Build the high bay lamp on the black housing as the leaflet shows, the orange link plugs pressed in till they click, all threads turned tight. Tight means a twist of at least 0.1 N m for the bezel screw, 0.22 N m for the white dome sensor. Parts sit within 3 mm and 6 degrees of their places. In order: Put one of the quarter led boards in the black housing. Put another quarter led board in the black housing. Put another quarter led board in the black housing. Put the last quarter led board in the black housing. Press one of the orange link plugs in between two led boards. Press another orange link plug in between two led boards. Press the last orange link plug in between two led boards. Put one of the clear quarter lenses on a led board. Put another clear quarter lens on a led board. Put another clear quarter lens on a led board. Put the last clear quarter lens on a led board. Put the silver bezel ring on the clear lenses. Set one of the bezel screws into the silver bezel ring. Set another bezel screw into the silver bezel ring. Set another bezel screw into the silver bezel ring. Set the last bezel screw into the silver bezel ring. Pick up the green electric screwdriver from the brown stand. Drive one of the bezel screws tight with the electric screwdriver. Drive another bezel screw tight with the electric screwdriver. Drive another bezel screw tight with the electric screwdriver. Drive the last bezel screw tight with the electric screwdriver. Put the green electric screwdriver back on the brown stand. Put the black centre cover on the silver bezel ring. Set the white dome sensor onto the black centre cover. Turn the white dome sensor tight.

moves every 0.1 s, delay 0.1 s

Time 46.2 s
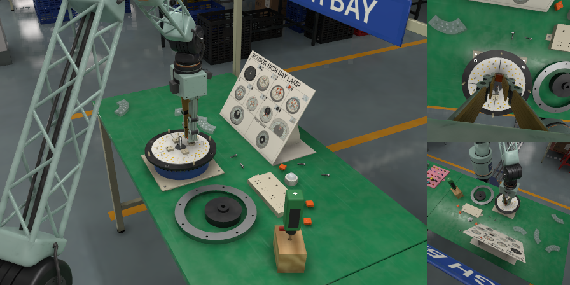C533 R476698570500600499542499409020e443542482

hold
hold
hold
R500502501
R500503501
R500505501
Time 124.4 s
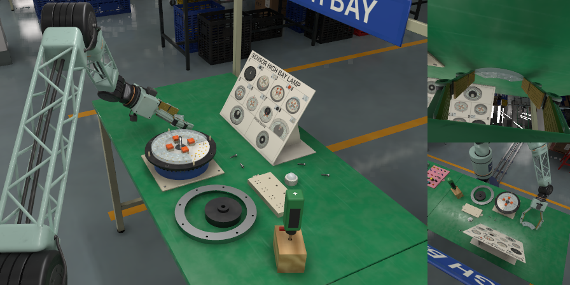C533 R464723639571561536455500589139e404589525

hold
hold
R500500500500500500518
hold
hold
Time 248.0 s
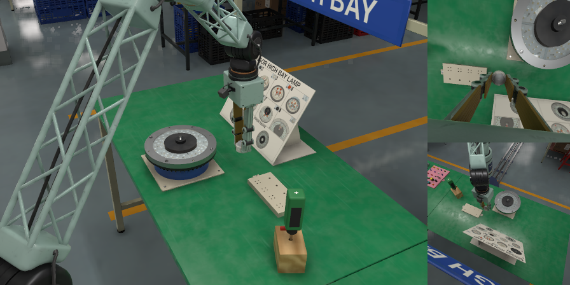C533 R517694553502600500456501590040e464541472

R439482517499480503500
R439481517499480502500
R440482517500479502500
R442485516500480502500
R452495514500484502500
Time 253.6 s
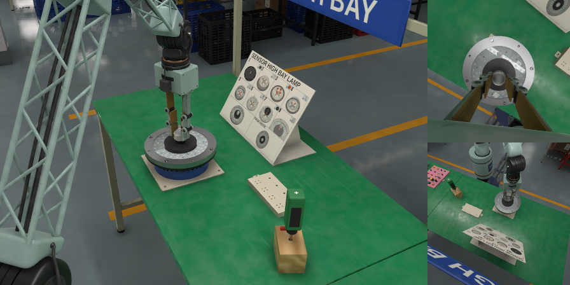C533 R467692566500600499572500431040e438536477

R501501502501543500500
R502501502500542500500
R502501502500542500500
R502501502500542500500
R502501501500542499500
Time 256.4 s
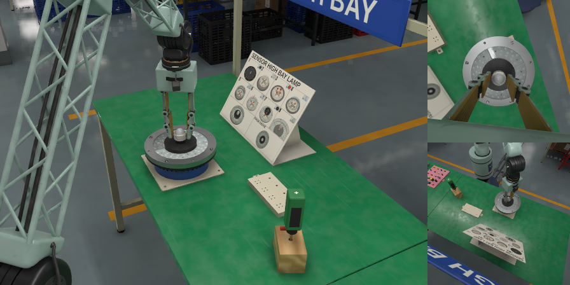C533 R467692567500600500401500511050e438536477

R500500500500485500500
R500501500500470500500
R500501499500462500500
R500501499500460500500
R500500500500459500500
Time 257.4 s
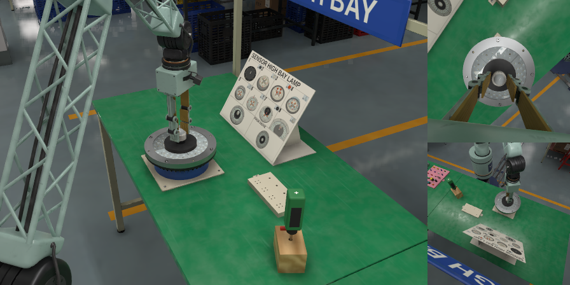C533 R467693567500600500456500410050e438537478

R500500500500458500500
R500500500500458500500
R500500500500459500500
R500500500500459500500
R500500500500458500500
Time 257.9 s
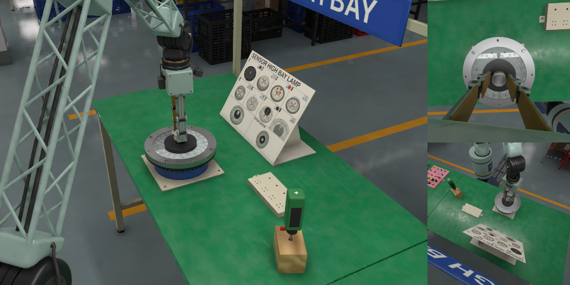C533 R467693567500600500533500405050e438537478

R500500500500458500500
R500500500500459500500
R500500500500459500500
R500500500500459500500
R500500500500458500500
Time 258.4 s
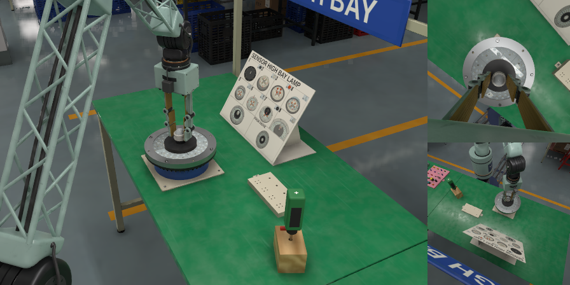C533 R467693567500600500590500456050e438537478

R500500500500458500500
R500500500500459500500
R500500500500459500500
R500500500500458501500
R500500500500458501500
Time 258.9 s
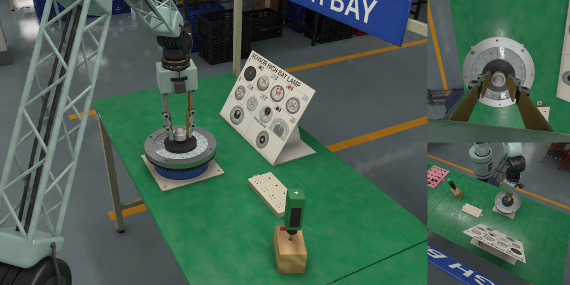C533 R467693567500600500594500533050e438537478

R500500500500459500500
R500500500500459500500
R500500500500459500500
R501500500501458500500
R500500500501464500483
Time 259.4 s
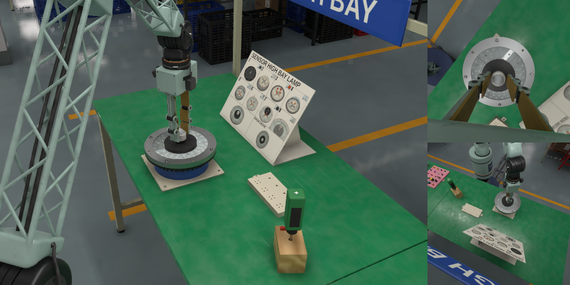C533 R467693567500600499544501590050e438537478

R500500500500481500500
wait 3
R500500501500501500491
hold
hold
R500500501500518500500
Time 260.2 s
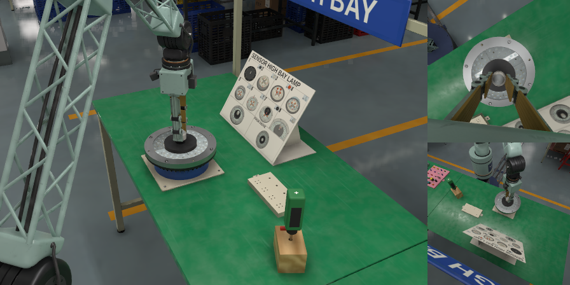C533 R467693567500600500520500598039e438537478

R500500501500535500500
R500500501500542500500
R500500501500543500500
R500500501500543500500
R500500501500543500500
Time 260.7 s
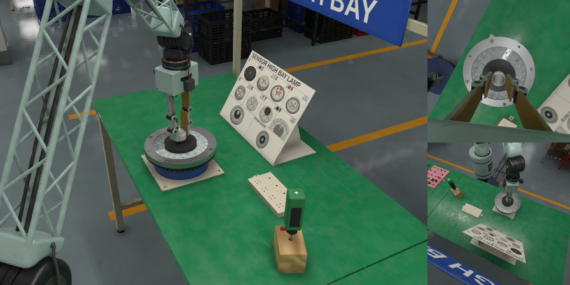C533 R467693567499600500569500572039e438536478

R500500501500543500500
R500500501500543500500
R500500501500543500500
R500500501499543500500
R500500501499543500500
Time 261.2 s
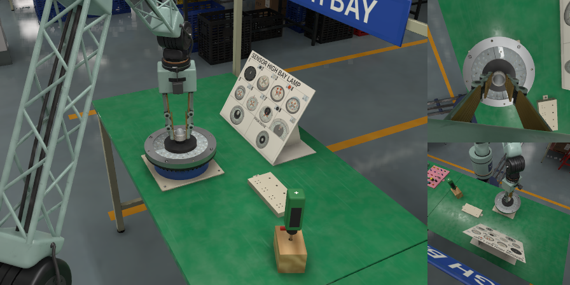C533 R467693567500600500600500502039e438536477

R500500501500543500500
R500500501500542500500
R500500501500542500500
R500500501500542499500
R500500501500542499500
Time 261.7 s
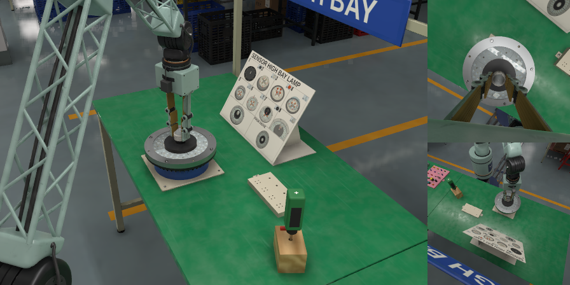C533 R467693567499600500572500430039e438537478

R500500501500542500500
R500500501500542500500
R500500501499542500500
R500500501499542500500
R500500501499542500500
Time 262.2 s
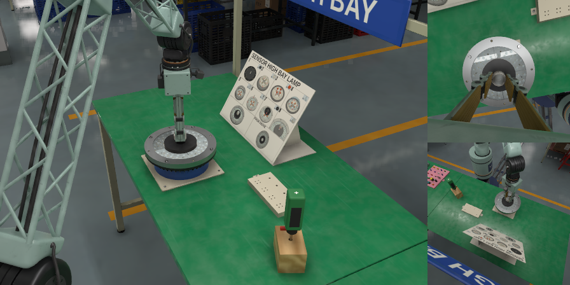C533 R467693567499600500501500400039e438536477

R500500501499542500500
R500500501499542500500
R500500501499542500500
R500500501499542500500
R500500501499542500500
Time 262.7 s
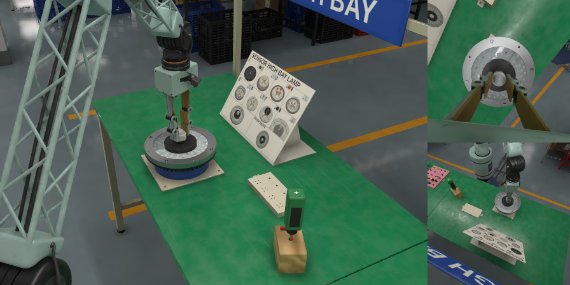C533 R467693567500600500430500428039e438536477

R500500501500542501500
R500500501500542501500
R500500501500542501500
R500500501500531501500
R500500501500514500500
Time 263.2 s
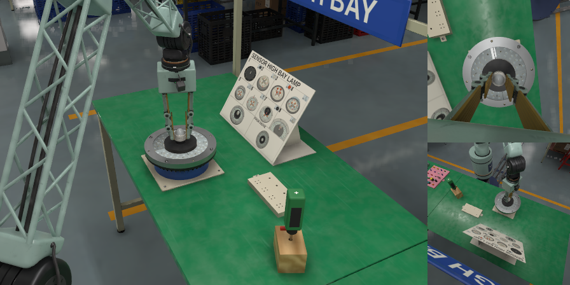C533 R467693567500600500400500498039e438537478

hold
hold
R500500500
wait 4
R500500500500500500510
hold
hold
hold
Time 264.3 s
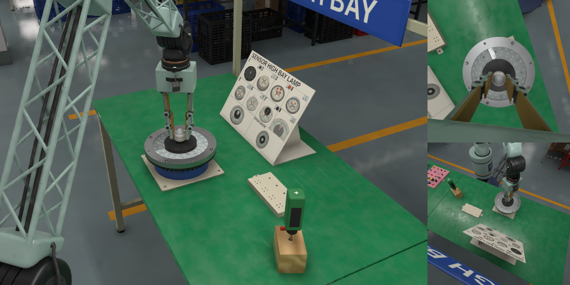C533 R467693567500600500401500511042e438537478

hold
hold
R500500500500493500500
R500500501500478501500
R500500501500466501500
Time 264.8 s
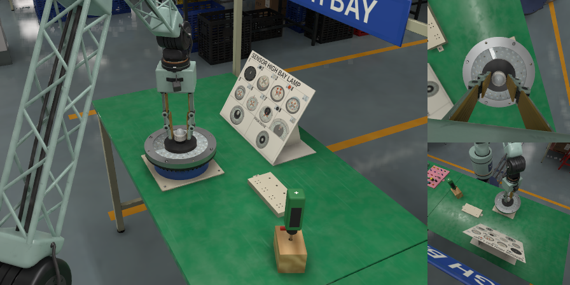C533 R467693567500600500400500503050e438537478

R501501500500461500500
R500500500501459500500
R500500500501458500500
R500500500500458500500
R500500500500459500500
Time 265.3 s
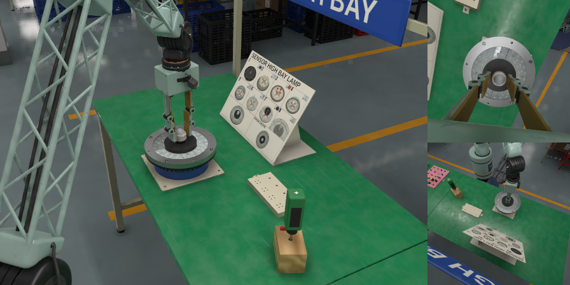C533 R467693567500600500425500434050e438537478

R500500500500459500500
R500500500500458500500
R500500500500458500500
R500500500500459500500
R500500500500459500500
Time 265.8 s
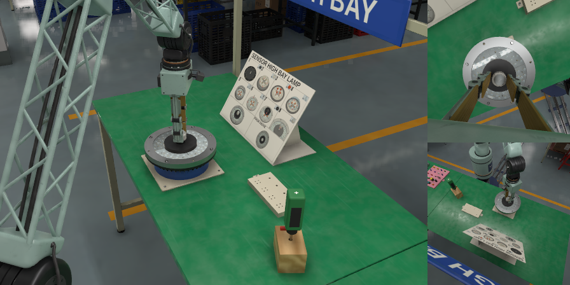C533 R467693567500600500494500400050e438537478

R500500500500459500500
R500500500500458500500
R500500500500458500500
R500501500500459500500
R500500500500459500500
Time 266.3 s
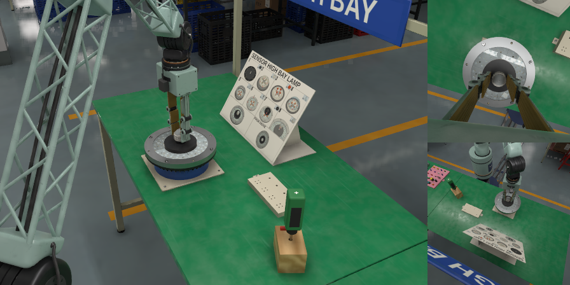C533 R467693567500600500566500425050e438537478

R500499500500458500500
R500500500500458500500
R500500500500459500500
R500500500500459500500
R500500500500459500500
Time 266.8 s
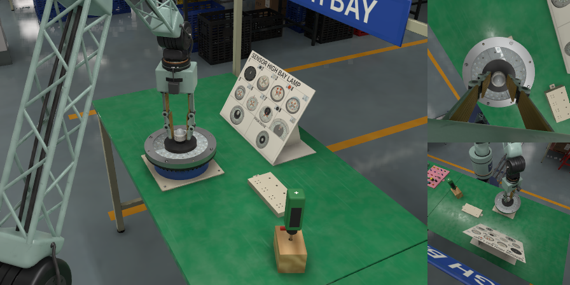C533 R467693567500600500600500494050e438537478

R500500500500459500500
R500500500500458500500
R500500500500458500500
R500500500500459500500
R500500500500459500500
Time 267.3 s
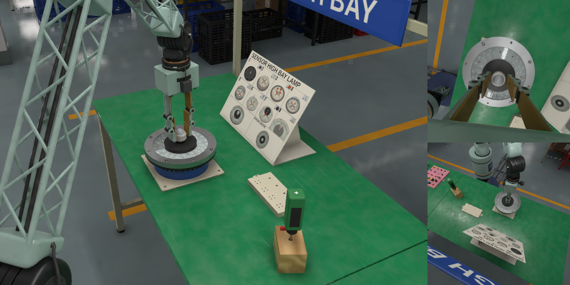C533 R467693567500600500575500566050e438537478

R500500500500458500500
R500500500500459500483
R500500500500473500500
R500500500500490500500
hold
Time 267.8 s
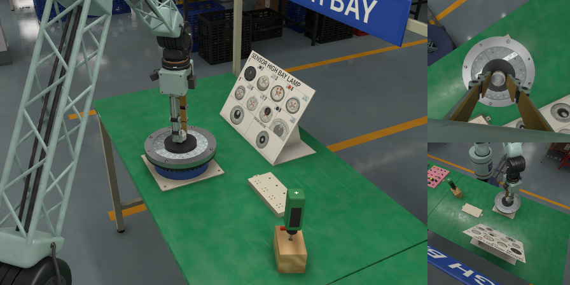C533 R467693567500600500521500598045e438537478

hold
hold
hold
R500500501501500500490
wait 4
R500500501500518500500
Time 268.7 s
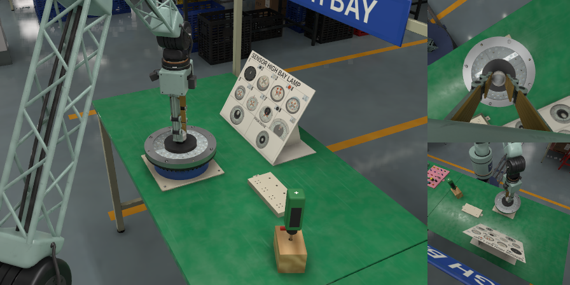C533 R467693567500600499521501598039e438537478

R500500501500535500500
R500500501500542500500
R500500501500543500500
R500500501500543500500
R500500501500543500500
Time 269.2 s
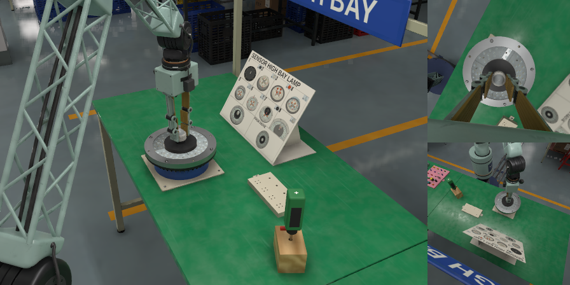C533 R467693567500600500570501572039e438537478

R500500501500542500500
R500500501500542500500
R500500501500543500500
R500500501500543500500
R500500501500542500500
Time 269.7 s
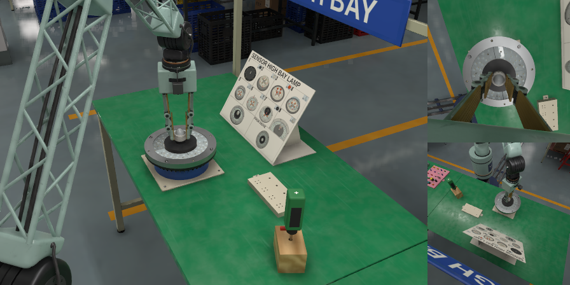C533 R467693567499600500600501502039e438537478

R500500501500542500500
R500500501500543500500
R500500501499543500500
R500500501499542500500
R500500501500542500500
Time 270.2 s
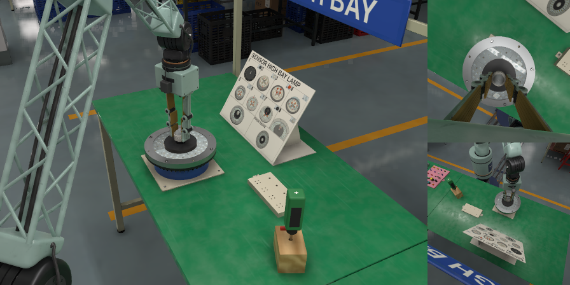C533 R467693567499600500572501430039e438537478

R500500501500543499500
R500500501499542499500
R500500501499542500500
R500500501499542500500
R500500501499542500500
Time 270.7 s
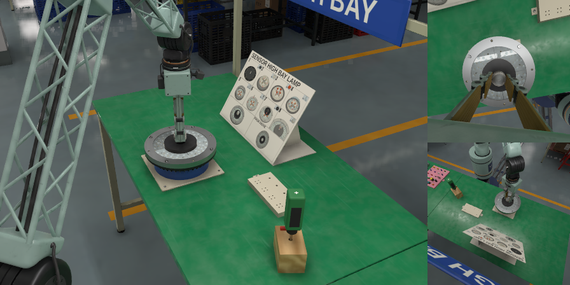C533 R467693567499600500502500400039e438536477

R500500501499542500500
R500500501499542500500
R500500501499542500500
R500500501499543500500
R500500501499543501500
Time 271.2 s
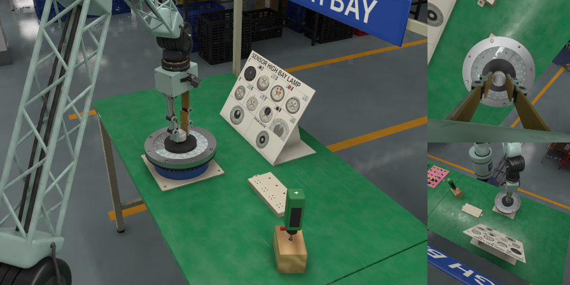C533 R467693567500600501431500428039e438536477

R500500501499542501500
R500500501499542501500
R500500501500542501500
R500500501500531501500
R500500501500515501500
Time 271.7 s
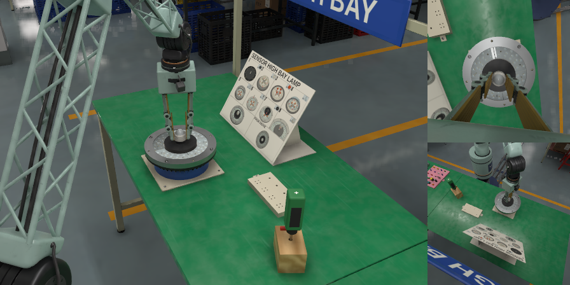C533 R467693567500600500400500498039e438537478

hold
hold
R500500500500500500500
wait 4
R500500500500500500510
hold
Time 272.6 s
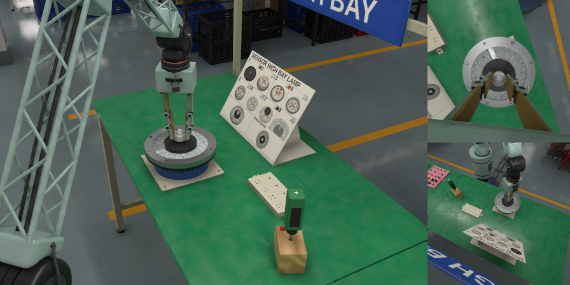C533 R467693567500600500401501511039e438537478

hold
hold
R500500500500493501500
R500500500500480501500
R501500501500470501500
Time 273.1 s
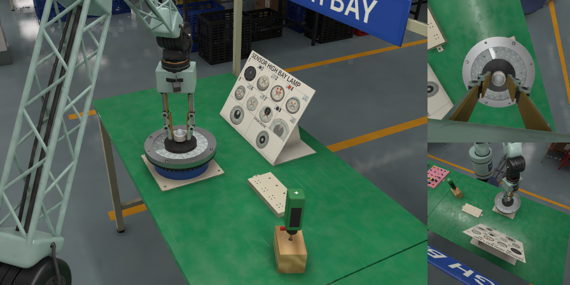C533 R467693567500600500400500503050e438537478

R500500501500464500500
R500501500500460500500
R499500500500459500500
R500500500500459500500
R500500500500459500500
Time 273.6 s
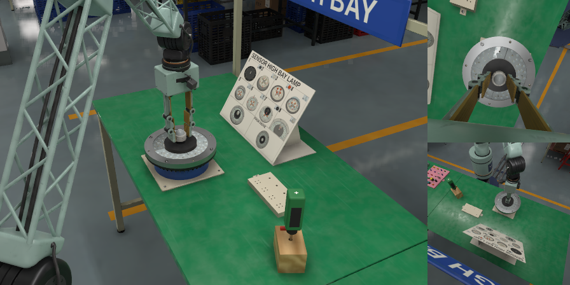C533 R467693567500600500422500437050e438537478

R500500500500459500500
R500500500500458500500
R500500500500458501500
R500500500500459501500
R500500500501459500500
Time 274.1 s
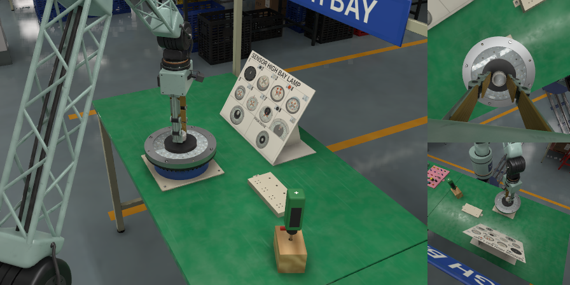C533 R467693567499600499489499401050e438537478

R500500500501459500500
R500500500500459500500
R500500500500458500500
R500500500500458500500
R501500500500459500500
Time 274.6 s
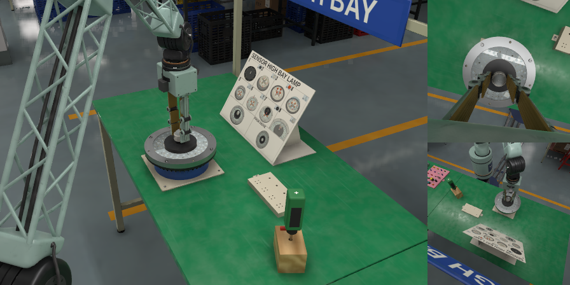C533 R467693567500600500563500422050e438537478

R500501500500459500500
R500500499500459500500
R500499500500459500500
R500500501500458500500
R500500500500458500500
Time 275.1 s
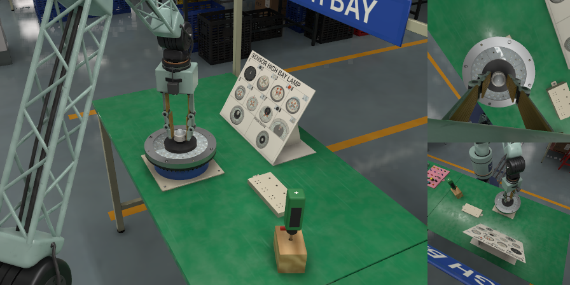C533 R467693567500600500599500488050e438537478

R500500500500459500500
R500500500500459500500
R500500500500458500500
R500500500500459500500
R500500500501459500500
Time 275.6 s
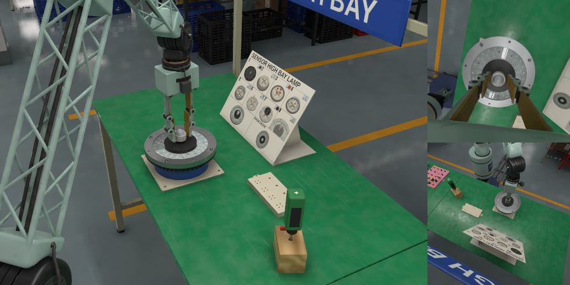C533 R467693567500600499578500562050e438537478

R500500500501458500500
R500500500500459500500
R500500500500468500483
R500500500500484500500
hold
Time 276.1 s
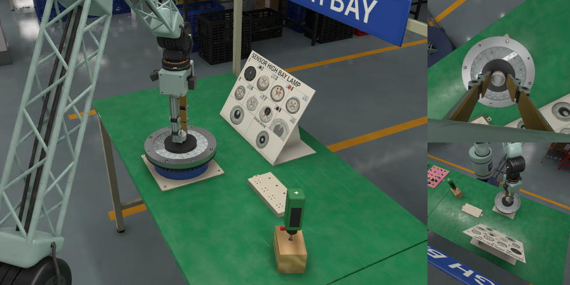C533 R467693567500600500522500598050e438537478

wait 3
R500500501500501500491
hold
hold
R500500501500518500500
R500500501500535500500
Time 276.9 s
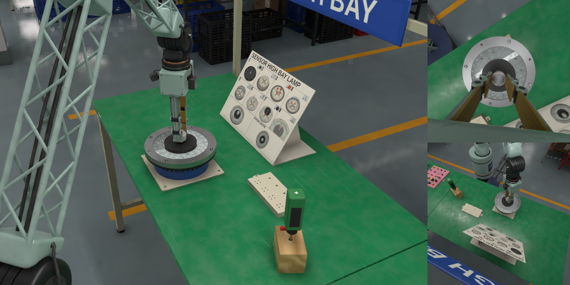C533 R467693567500600500521500598039e438537478

R500500501500542500500
R500500501500542500500
R500500501500543500500
R500500501500543500500
R500500501500543500500
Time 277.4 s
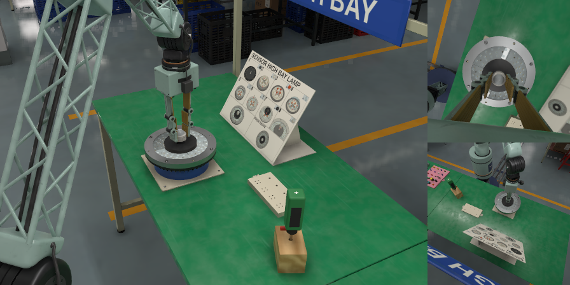C533 R467693566500600500580500560039e438537478

R500500501500542500500
R500500502500542500500
R500500502500542500500
R500500502500543500500
R500501502500543500500
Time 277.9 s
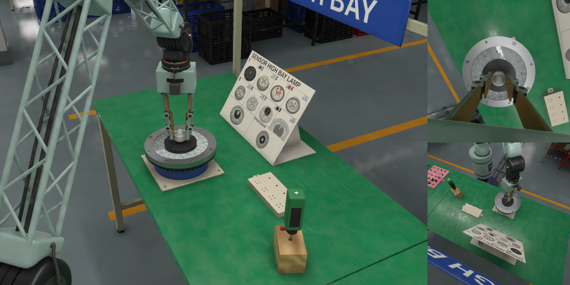C533 R467693566500600500599500486039e438537478

R500501502500543500500
R501501501500542500500
R501501501500542500500
R501501501500543500500
R500501501500543500500
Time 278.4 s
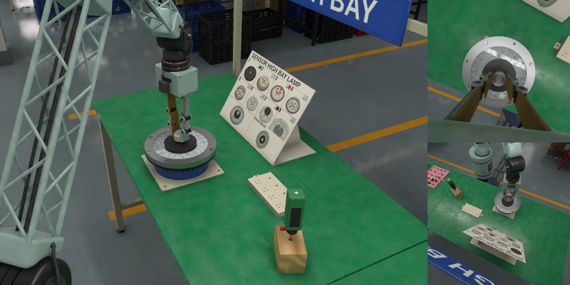C533 R467693567500600500561500420039e438537478

R500501501500542500500
R501501501500542500500
R501501501500542500500
R501501501500543500500
R501501501500542500500
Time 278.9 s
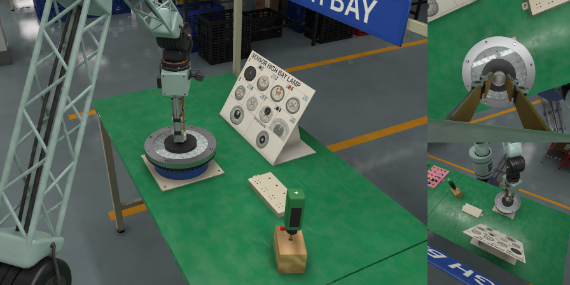C533 R467693567500600500487500401039e438537478

R501500501500535500500
R501500501500527500500
R501500501500523500500
R501500501500523500500
R501500501500523500500
